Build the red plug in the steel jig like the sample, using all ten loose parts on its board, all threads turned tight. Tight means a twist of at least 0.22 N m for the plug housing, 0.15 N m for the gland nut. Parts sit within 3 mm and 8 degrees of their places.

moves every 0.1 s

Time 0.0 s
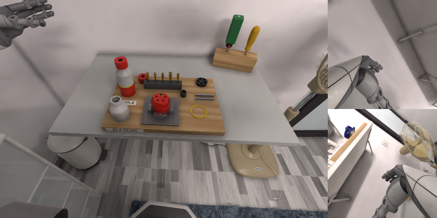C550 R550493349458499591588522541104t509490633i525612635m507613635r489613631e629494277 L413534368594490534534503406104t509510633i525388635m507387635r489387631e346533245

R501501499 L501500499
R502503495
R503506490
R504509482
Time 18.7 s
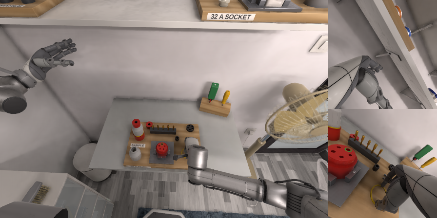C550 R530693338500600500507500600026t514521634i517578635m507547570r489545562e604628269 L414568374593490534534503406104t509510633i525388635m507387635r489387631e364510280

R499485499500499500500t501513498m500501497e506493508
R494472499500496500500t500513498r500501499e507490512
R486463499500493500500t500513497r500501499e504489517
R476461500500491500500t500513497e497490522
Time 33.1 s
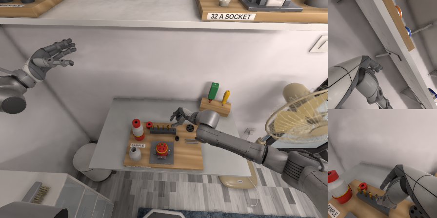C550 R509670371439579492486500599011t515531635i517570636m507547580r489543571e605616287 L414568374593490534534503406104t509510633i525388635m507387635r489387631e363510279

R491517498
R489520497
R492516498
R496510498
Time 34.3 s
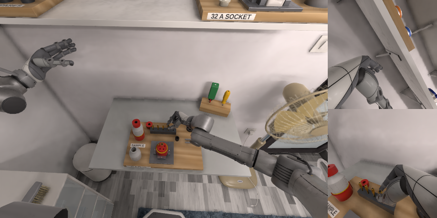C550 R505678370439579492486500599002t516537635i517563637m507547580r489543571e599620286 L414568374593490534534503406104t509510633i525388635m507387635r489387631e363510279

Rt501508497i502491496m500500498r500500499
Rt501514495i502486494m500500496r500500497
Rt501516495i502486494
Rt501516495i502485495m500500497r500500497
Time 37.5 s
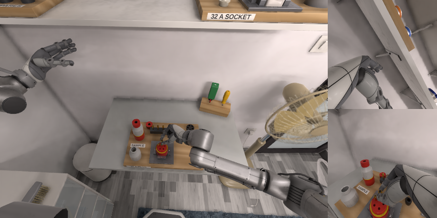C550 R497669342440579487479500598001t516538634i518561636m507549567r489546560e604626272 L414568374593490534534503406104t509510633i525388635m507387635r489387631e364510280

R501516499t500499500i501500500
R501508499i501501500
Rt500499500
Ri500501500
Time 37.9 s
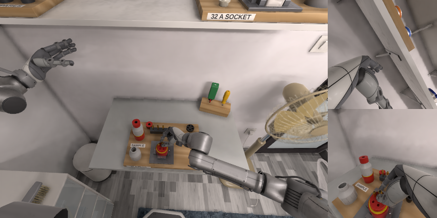C550 R497675342440579487479500598004t516536634i518563636m507549567r489546560e603627271 L414568374593490534534503406104t509510633i525388635m507387635r489387631e364510280

Rt499497500i499503500
Rt499496499i499504499
Rt500498500m500500502r500499502
R501499499r500499505
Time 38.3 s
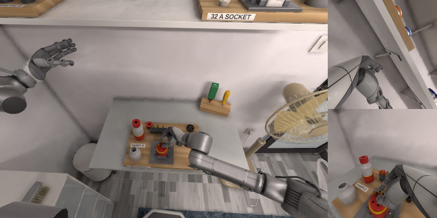C550 R497675342440579487479500598009t516533634i518567635m507549568r489546560e603627271 L414568374593490534534503406104t509510633i525388635m507387635r489387631e364510280

R501493499i499501500m500499507r500497507
R501489500i499502500m500499504r500498507
R501489502500502500500t500499500i499501500m500499507r500499506
R502491507500504500500m499500506e500498505
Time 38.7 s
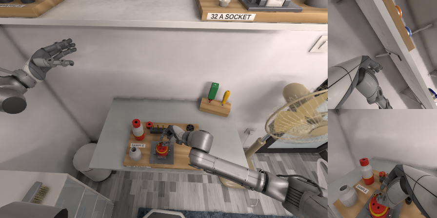C550 R497671343440579487479500598009t516533634i517569635m507547573r489543568e604627271 L414568374593490534534503406104t509510633i525388635m507387635r489387631e364510280

R504493515500508500500m499500506e495501504
R506493525500512500500m500500502
R508496532500516501500m500500501
R509499537500517501500m500500501
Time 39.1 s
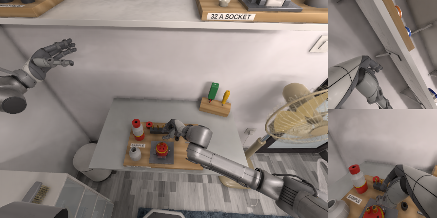C550 R499668353438579497496500600010t516532634i516569635m507547579r489543571e599629272 L414568374593490534534503406104t509510633i525388635m507387635r489387631e364510280

R509503537500517500500
R508506533500516500500
R506509525501513500500e477508502
R505509516501509500500
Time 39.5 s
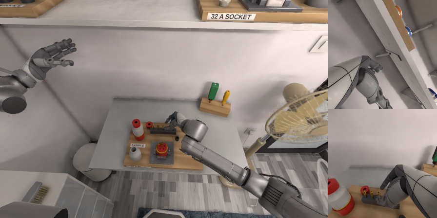C550 R501669366438578508515501599010t516532634i516569635m507547580r489543571e589633272 L414568374593490534534503406104t509510633i525388635m507387635r489387631e364510279

R503505507501505500500
hold
hold
R498506500
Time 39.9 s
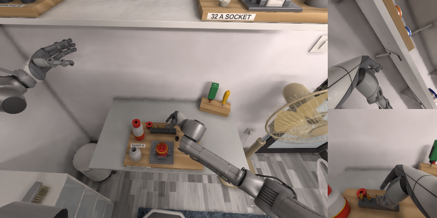C550 R502671369439578513521500598010t516532634i516569635m507547580r489543571e587634271 L414568374593490534534503406104t509510633i525388635m507387635r489387631e364510280

R495511501
R493515501
R493515501
R494514500
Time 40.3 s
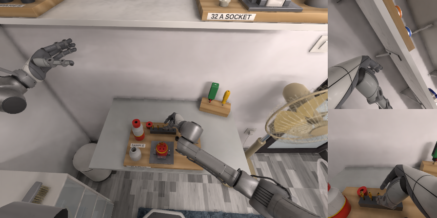C550 R499676370439578513521500598010t516532634i516569635m507547580r489543571e583635271 L414568374593490534534503406104t509510633i525388635m507387635r489387631e364510280

R496510500
R498506499
R499503499
hold
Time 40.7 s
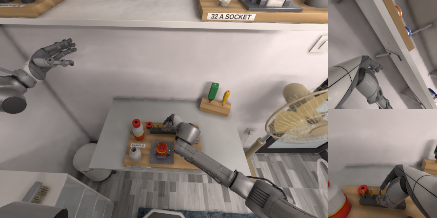C550 R498679370439578513521500598010t516532634i516569635m507547580r489543571e580636271 L414568374593490534534503406104t509510633i525388635m507387635r489387631e364510280

hold
Rt500502500i500499500
Rt501505500i500496500
hold
Rt501505500i501496500
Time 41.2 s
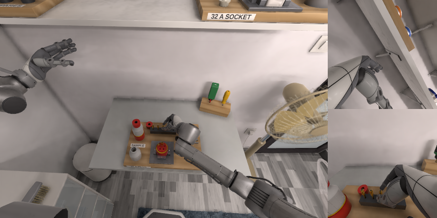C550 R498679370439578513521500598005t516535634i517566635m507547580r489543571e580636271 L414568374593490534534503406104t509510633i525388635m507387635r489387631e364510280

Rt501504500i501496500
Rt500504500i500496500
Rt501504500i500495500
Rt500503499i500497499
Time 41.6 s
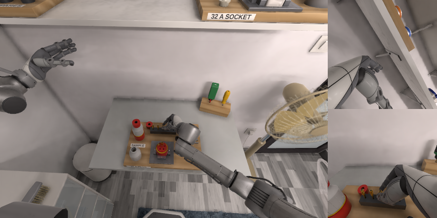C550 R498679370439578513521500598000t517539635i517563636m507547580r489543571e580636271 L414568374593490534534503406104t509510633i525388635m507387635r489387631e364510280

Rt501508497i502492497m500500497r500500498
Rt501514495i502487495r500500497
Rt501514495i502487495m500500496r500500497
Rt501514495i502486495m500500497r500500497
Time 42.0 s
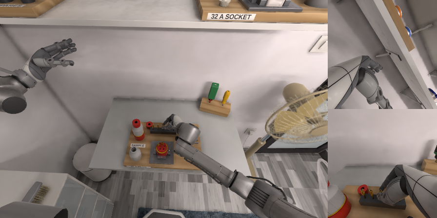C550 R498679370439578513521500598000t517541634i517562635m507547577r489544568e580636271 L414568374593490534534503406104t509510633i525388635m507387635r489387631e364510280

Rt501514495m500500497r500500497
Rt501514495m500500497r500501497
Rt501514495m500500497r500501497
R501499499t501514495m500500497r500501497
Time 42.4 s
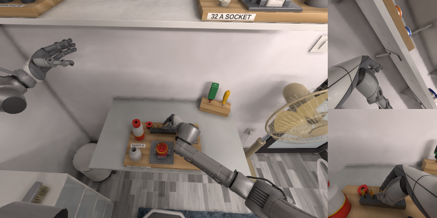C550 R498679370439578513521500598000t517541634i517562635m507547573r489544564e580636271 L414568374593490534534503406104t509510633i525388635m507387635r489387631e364510280

R501491499t501513495m500500497r500501497
R501480499t501513496m500500497
R501466499500501500500t501514496m500500497r500501498e511491512
R501455497t500514495m500501497r500501499e513489515
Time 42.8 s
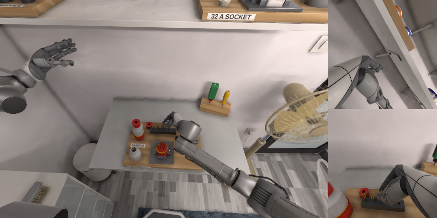C550 R498671370439578513521500598000t517540634i517561635m507548570r489546561e583635272 L414568374593490534534503406104t509510633i525388635m507387635r489387631e364510280

R501449491500502500500t501514495e513491512
R501450483500502500500t500514495
R502455472500503500500t500514495
R503464461500503500500t500514495
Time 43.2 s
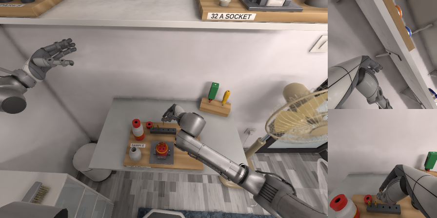C550 R498651364440578516525500597000t517541634i517561635m507549568r489546560e587633273 L414567374594490534534503406104t509510633i525388635m507387635r489387631e364510279

R503479452500503500500t500514495e506508477
R503495448500502500500t500514495e506510469
R503515452499502500500t500514495e503512463
R503529461499503500500t500514495e501512461
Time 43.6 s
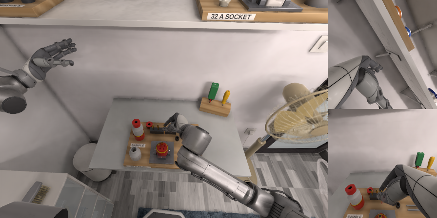C550 R500647345441578518529500596000t517541634i517561635m507549568r489546560e589638260 L414567374594490534534503406104t509510633i525388635m507387635r489387631e364510280

R502532475t500514495
R501527488500501500500t500514495
R500516496t500514495
R500507498t500514495
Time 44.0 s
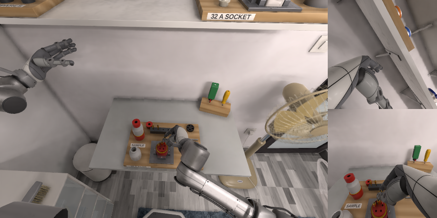C550 R500658339441579519531500595000t517541634i517561635m507549568r489546560e589640251 L414568374594490534534503406104t509510633i525388635m507387635r489387631e364510280

Rt500514495
Rt500514495
Rt500514495
Rt500514495
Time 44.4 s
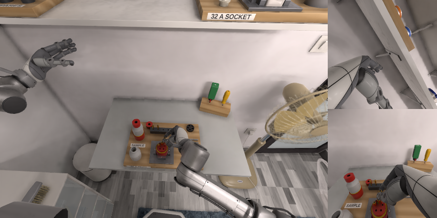C550 R500658339441579519531500595000t517541634i517561635m507549568r489546560e589640250 L414568374593490534534503406104t509510633i525388635m507387635r489387631e364510280

R502503499t500514495
R502508500t500514495
R502511500t500514495
R501511499t500514495
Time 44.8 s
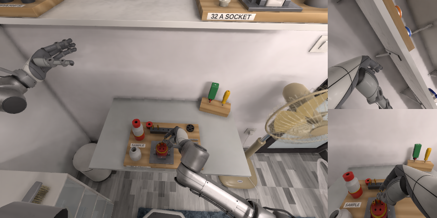C550 R500660339441579519531500595000t517541634i517561635m507549568r489546560e589641250 L414568374593490534534503406104t509510633i525388635m507387635r489387631e364510280

R501512498t500514495
R501516498t500514495e499501498
R501521498t500514495e499501497
R501525498t500513495e498501495
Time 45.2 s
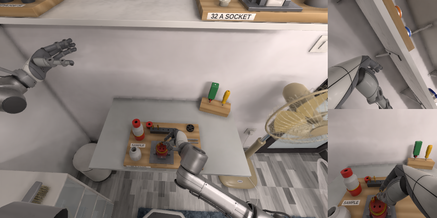C550 R500665339441578519531500595000t517541634i517561635m507549568r489546560e589641248 L414567374593490534534503406104t509510633i525388635m507387635r489387631e364510280

R501523498t500507498i501493498e497501495
R501518499t500501500i500500501e497501497
R501510499t500499500i500501500e498501500
R501505499e499500501
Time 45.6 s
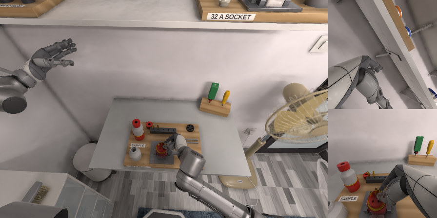C550 R500674339441579519531500595000t517540634i517563636m507549568r489546560e588642245 L414568374593490534534503406104t509510633i525388635m507387635r489387631e364510280

Rt500499500i500500499e500500502
Ri500501500
Rt499497500i499504500
R501498499
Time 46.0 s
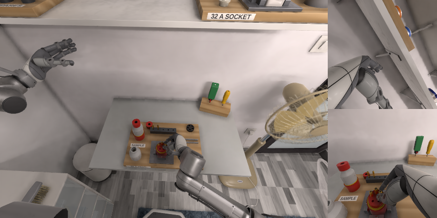C550 R500674339441579519531500595002t516538634i517564636m507549568r489546560e588642245 L414567374593490534534503406104t509510633i525388635m507387635r489387631e364510280

R501493499i500502500m500500502r500499503
R500489500t500498500m500497505r500499506
R500490502500501500500t500497500i500502500m500500506r500499506
R499491508m500500504r500499506
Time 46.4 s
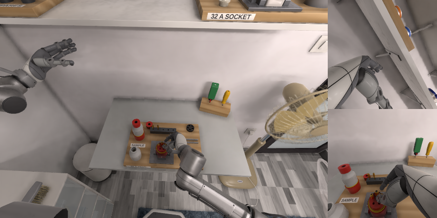C550 R500671339441579519531500595006t516535634i517567636m507547571r489545565e587642246 L414567374593490534534503406104t509510633i525388635m507387635r489387631e364510280

R497492518500501500500m500502505r500499505
R495493529500502501500e491496529
R493495539500503501500m500500502r500499502e486495536
R493499545500503500500m500500502e483494538
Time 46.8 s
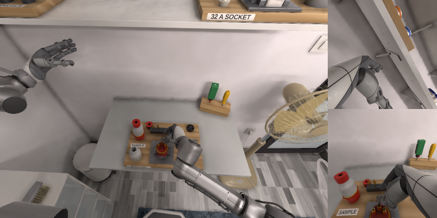C550 R498668351441578521534501594010t516533634i517569636m507548577r489544571e584641256 L414568374593490534535503406104t509510633i525388635m507387635r489387631e364510280

R492503544501503500500e480494535
R494506538501503500500m499500502
R496508528
R498508517500502500500m500499501
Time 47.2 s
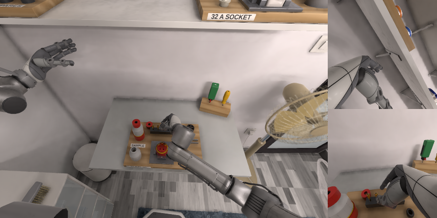C550 R495670366442578523537500593010t516533634i517569636m506548579r489543571e576639267 L414568374593490534535503406104t509510633i525388635m507387635r489387631e364510279

Rm500499501
R501502501m500499501
R501501499
hold
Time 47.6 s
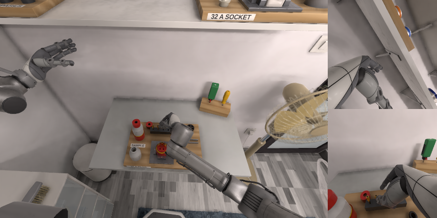C550 R494671369442578523538500593009t516533634i517569636m507547580r489543571e575638268 L414568374593490534534503406104t509510633i525388635m507387635r489387631e364510280

R500503499
R497507500
R495512502
R493516503
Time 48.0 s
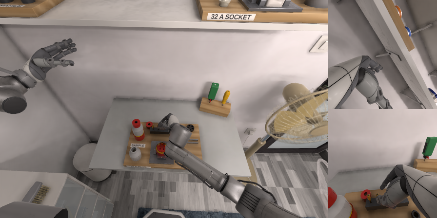C550 R493673369442578523538500593009t516533634i517569636m507547580r489543571e573639268 L414568374593490534534503406104t509510633i525388635m507387635r489387631e364510280

R493516502
R494513501
R497509501e496499504
R499505500e499499505
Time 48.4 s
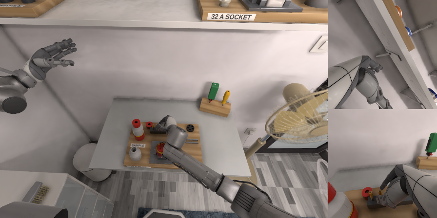C550 R491679370442578523538500593009t516533634i517569636m507547580r489543571e569639268 L414568374593490534534503406104t509510633i525388635m507387635r489387631e364510280

R500502499
hold
R500500499t500501500i500498500
Rt501505500i500495500
Ri500494500
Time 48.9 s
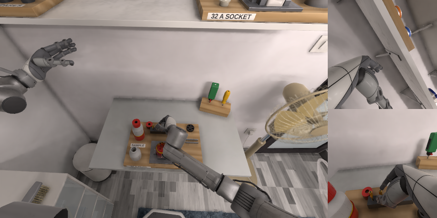C550 R490679370442578523538500593006t516534634i517567636m507547580r489543571e569639269 L414567374593490534534503406104t509510633i525388635m507387635r489387631e364510279

Rt501505500i501494500
Rt501504500i501494500
Rt501504500i501494500
Rt500504499i500495498
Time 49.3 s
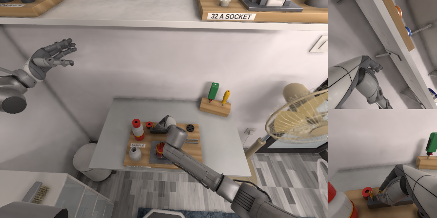C550 R490679370442578523538500593000t516538635i517562636m507547580r489543571e569639269 L414567374593490534534503406104t509510633i525388635m507387635r489387631e364510279

Rt501509497i501490496m500500497r500501497
Rt501515494i502486494r500500497
Rt501515495m500500496r500500497
Rt502516495i503485495m500500497r500500497
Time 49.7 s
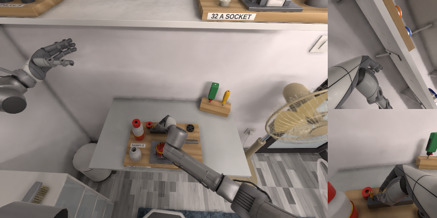C550 R490679370442578523538500593000t517539634i517560636m507547577r489544569e569639269 L414567374593490534534503406104t509510633i525388635m507387635r489387631e364510279

Rt501515495m500500497r500500497
Rt501515495m500500497r500500497
R501500499t501515495m500500497r500501497
R501492499t501515495i501485494m500500497r500501497
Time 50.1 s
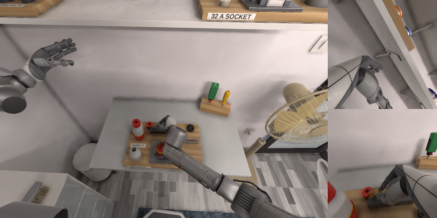C550 R490679370442578523538500593000t517540634i519560636m507547573r489544564e569639269 L414567374593490534534503406104t509510633i525388635m507387635r489387631e364510279

R501481499t501515495m500500497r500501497
R501466498501501500500t502515495m500500497
R501454497501504500500t502515495m500501497r500501498e504495510
R501447490500507500500t502515495e508492515
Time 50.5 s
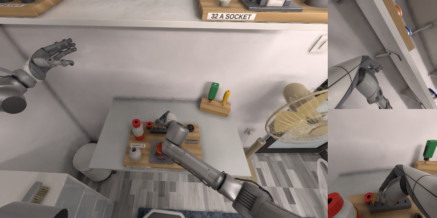C550 R490666370443578525540500592000t517540634i517560636m507548569r489545561e571638270 L414567374594490534534503406104t509510633i525388635m507387635r489387631e364510279

R501447481500510500500t502515495m500501499r500502499e510491516
R503455468500511500500t502515495e509495508
R504464457500512500500t502514495e500503494
R505479447499512500500t502514495e493511478
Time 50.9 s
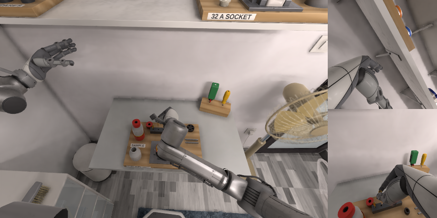C550 R492647359447578534553499585000t517540634i517560636m507549568r489547560e574637271 L414568374594490534534503406104t509510633i525388635m507387635r489387631e364510279

R504493442499512500500t502515495e489515466
R504512445500511500500t502515495e490515460
R503527454500511500500t502515495e492513459
R502533469500509500500t502515495e494509469
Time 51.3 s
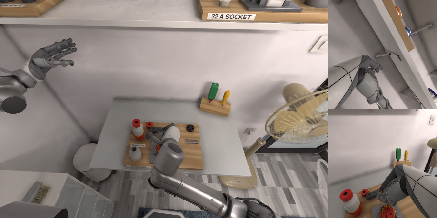C550 R494649339453578542566500575000t517539634i517560636m507549568r489547560e571643256 L414567374594490534534503406104t509510633i525388635m507387635r489387631e364510280

R501531483499507500500t502515495e494505481
R501520494499504500500t502515495
R501509497t501515495
Rt501515495
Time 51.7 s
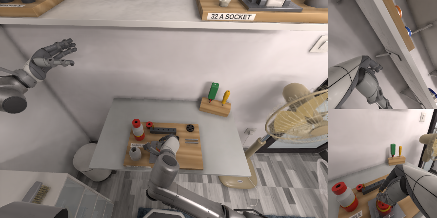C550 R494658335456578544571500570000t517539634i517560636m507549568r489547560e570645250 L414568374594490534534503406104t509510633i525388635m507387635r489387631e364510280

Rt501515495
Rt501515495
Rt501515495
R501503500t501515495
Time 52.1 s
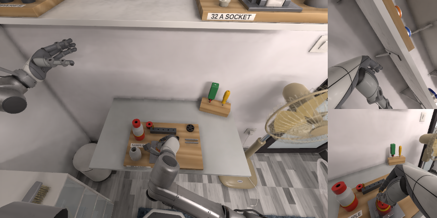C550 R494658334456578544571500571000t517539634i517560636m507549568r489547560e570645250 L414568374593490534534503406104t509510633i525388635m507387635r489387631e364510280

R501508501t501515495
R502511501t501515495
R502511500t501515495
R501512499t501515495
